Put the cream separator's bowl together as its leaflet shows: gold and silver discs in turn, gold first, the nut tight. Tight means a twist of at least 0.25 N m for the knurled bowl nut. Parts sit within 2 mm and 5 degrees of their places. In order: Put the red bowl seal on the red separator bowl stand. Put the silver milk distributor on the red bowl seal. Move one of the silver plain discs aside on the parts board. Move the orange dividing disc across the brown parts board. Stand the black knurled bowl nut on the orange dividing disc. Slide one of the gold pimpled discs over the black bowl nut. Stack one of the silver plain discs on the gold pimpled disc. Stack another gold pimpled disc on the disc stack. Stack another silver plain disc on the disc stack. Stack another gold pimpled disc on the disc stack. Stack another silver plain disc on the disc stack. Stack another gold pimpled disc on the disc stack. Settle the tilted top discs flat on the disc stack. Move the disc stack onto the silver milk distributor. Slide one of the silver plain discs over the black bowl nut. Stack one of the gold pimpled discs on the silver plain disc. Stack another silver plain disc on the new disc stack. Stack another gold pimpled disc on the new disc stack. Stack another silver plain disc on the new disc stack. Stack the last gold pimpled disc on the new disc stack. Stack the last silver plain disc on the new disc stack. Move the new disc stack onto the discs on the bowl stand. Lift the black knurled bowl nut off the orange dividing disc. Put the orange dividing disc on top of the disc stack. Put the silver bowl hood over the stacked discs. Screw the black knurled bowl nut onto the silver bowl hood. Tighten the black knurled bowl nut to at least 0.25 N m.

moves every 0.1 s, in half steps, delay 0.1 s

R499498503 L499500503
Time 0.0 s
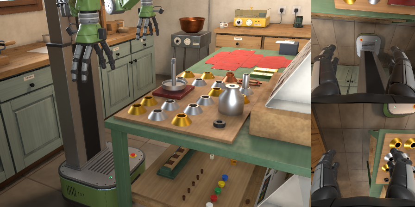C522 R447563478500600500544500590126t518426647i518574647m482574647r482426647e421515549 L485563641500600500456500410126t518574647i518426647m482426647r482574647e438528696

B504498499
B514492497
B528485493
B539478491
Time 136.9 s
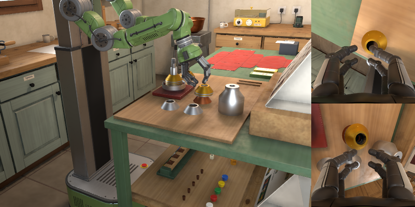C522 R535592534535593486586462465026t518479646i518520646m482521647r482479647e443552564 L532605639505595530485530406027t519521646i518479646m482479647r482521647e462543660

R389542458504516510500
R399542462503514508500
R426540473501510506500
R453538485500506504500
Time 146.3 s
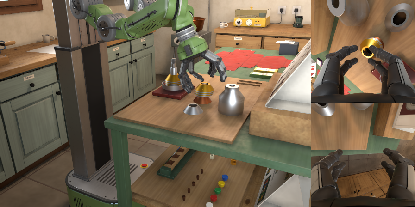C522 R535574477538591487587460471097t518443646i518557647m482556647r482444647e456537536 L543589539537593504407537494026t519521646i518479647m482479647r482521646e489528607

L465576432496530509500
L478562462497518507500
L490536487497508502500
L496512500496504500500
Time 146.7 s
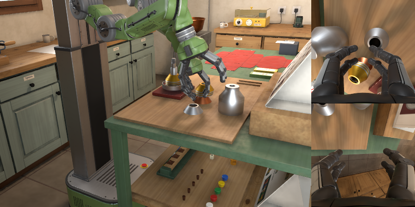C522 R535575477538591487587460470097t518443646i518557647m482556647r482444647e456537536 L536603523531595497406531514026t519521646i518479647m482479647r482521646e490525596

L498500504
R499496503
hold
hold
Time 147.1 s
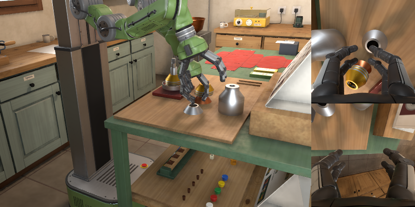C522 R535574477538591487587460471097t518443646i518557647m482556647r482444647e456537536 L535605523531595495406531515026t519521646i518479647m482479647r482521646e489526596

hold
hold
L499514503t500498500i500503500m500503500r500498500
L501530502t500495500i500505500m500505500r500495500
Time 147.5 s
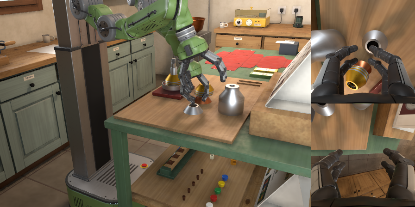C522 R535574477538592487587460470097t518443646i518557647m482556647r482444647e456537536 L535605522531595495406531515026t519521646i518479647m482479647r482521646e489526596

L501532502m500505500
L499522503t500495500i500505500m500505500r500495500
L499512503t500495500i500505500m500505500r500495500
Lt500496500i500505500m500505500r500495500
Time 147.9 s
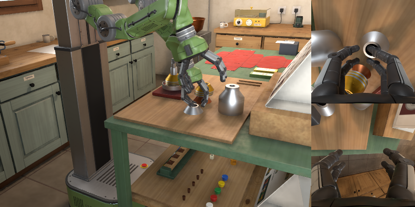C522 R535574477538591487587460470097t518443646i518557647m482556647r482444647e456537536 L536611522531595495406531515016t519516646i518484647m482484647r482516646e490525593

Lt500496500i500505500m500505500r500495500
Lt500495500i500505500m500505500r500495500
Li500505500m500505500r500495500
L499496503t500495500i500505500m500505500r500495500
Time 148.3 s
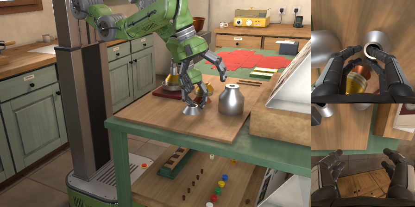C522 R535574477538591487587460470097t518443646i518557647m482556647r482444647e456537536 L536612522531595495406531515005t519511646i518490647m482490647r482510647e491525593

L500478504t500501500i500500499m500505500r500495500
L501454509500498500500t500496498i500507497m500506498r500495498
L508428528501490497500t500492496i500513493m500511494r500489494
L519412549501480494500t500488494i500517492m500515491r500485491
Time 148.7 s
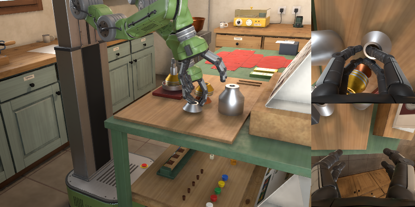C522 R535574477538592487587460470097t518443646i518557647m482556647r482444647e456537536 L536608522531595495406531514002t519510647i518491647m482494647r482507647e490526595

L530412571502472492500
L537424586502466492500t500488495m500515492
L540454595503464489500t500489495r500486493
L542484594503468489500
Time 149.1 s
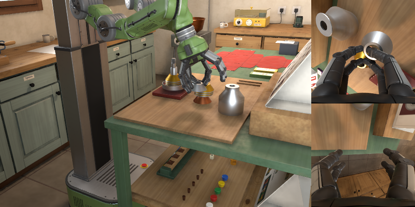C522 R535574477538591487587460470097t518443646i518557647m482556647r482444647e456537536 L542591535535594500406535498000t519508646i518494646m482495646r482506645e489528606

L530514571503478493500
L516530542502488496500
L506526517
hold
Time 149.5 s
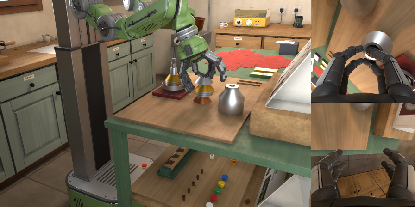C522 R535574477538591487587460470097t518443646i518557647m482556647r482444647e456537536 L548592549539592507410540483000t519508646i518493646m482495646r482506645e488532614

hold
L498498504500498500500
hold
hold
